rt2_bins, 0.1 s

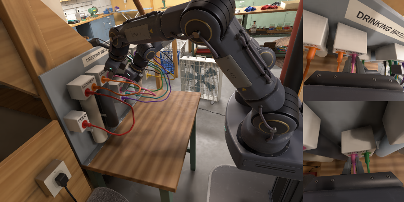R 653 17 209, 58 14 -80, -1 -98 -18, 12. L 656 90 318, 57 -29 -77, -1 -94 35, 12. Base. Camera 211 716 613, 35 -78 -52, -94 -33 -12

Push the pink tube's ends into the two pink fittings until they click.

0 128 128 128 128 128 128 198 128 128 128 128 128 128 198 128 128 128
